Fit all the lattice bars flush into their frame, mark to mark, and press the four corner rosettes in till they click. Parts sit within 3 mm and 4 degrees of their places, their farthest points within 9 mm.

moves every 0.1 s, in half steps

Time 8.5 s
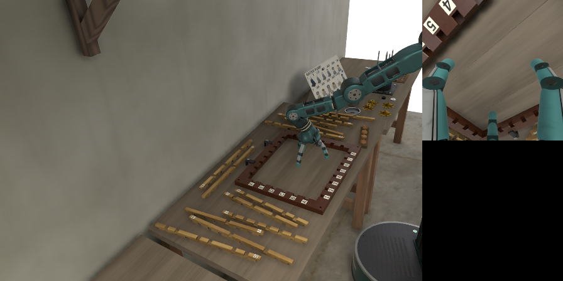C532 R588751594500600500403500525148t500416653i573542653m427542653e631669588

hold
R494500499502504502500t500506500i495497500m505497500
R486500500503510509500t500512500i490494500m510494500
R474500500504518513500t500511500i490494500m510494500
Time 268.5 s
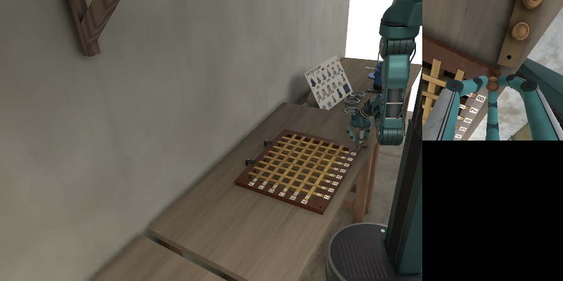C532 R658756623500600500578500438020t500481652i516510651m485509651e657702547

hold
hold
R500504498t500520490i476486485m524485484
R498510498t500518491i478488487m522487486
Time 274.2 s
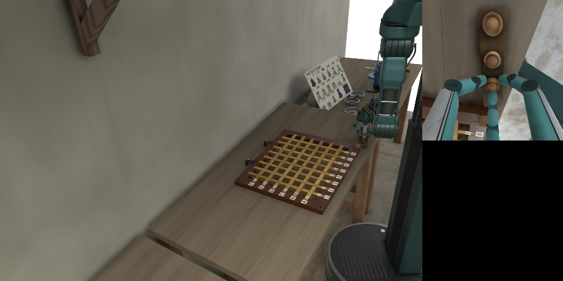C532 R674763644500600500560500420026t500479653i518510653m481511652e660706568

Rt500505500i495497500m504498500
Rt500501500i499499500m501500500
Rt500513494i484491490m516491491
Rt500525485i469482477m531482478
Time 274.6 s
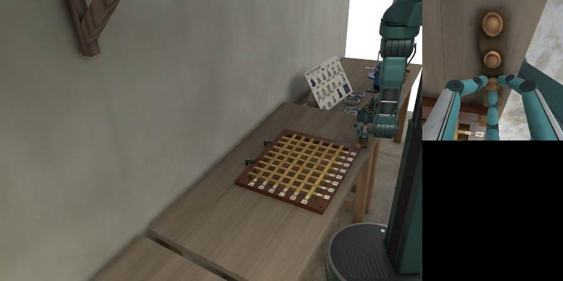C532 R674763644500600500560500420021t500481652i515509652m482510652e660706568

Rt500533478i461478465m539477466
Ri462478467m538478467
hold
Rt500530480
R500498500
R500484500
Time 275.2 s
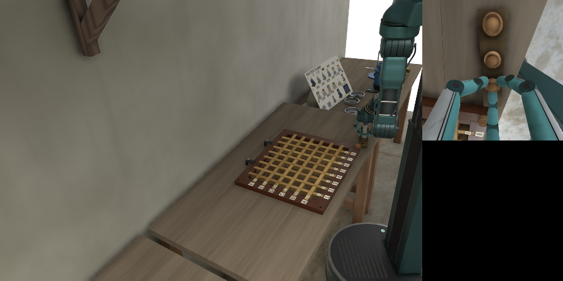C532 R674763644500600500560500420019t500483651i515509652m483510651e660706568

R496468501
R481456507500498500500
R461456516500496500500
R431466528500494500500
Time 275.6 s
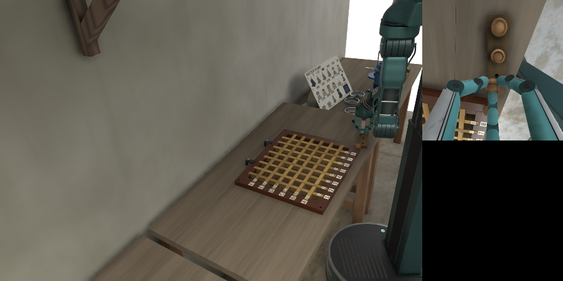C532 R670755646500600500561500421019t500483651i515509652m483510651e661706569

R407482537500490500500
R392492542500488500500
R386498543500488502500
R384500545502488502500
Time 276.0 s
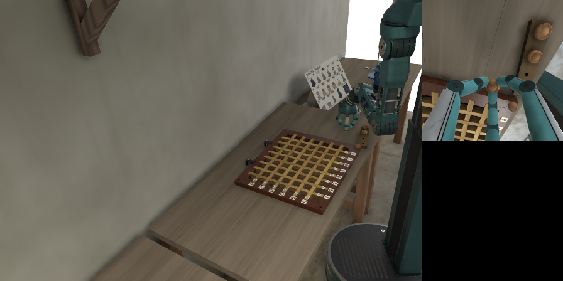C532 R649753654501600500567499425019t500483651i515508652m483510651e663707576

R384500545502488502500
R386500545500488502500
R384500545500488502500
R384500545500486500500
